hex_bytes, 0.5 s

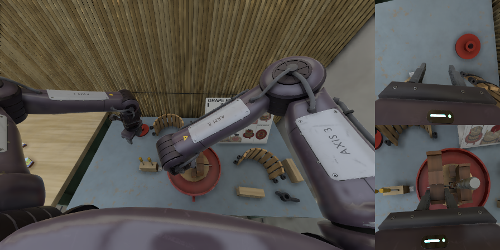R -23 559 233, 2 92 39, 100 -1 -3, 34. L -298 590 382, -27 96 10, 32 -1 95, 57. Base. Camera 733, 0 78 62, 100 0 0

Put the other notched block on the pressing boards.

6FA89E85E800800800FFF7FC8037FE8008008007AC800800800
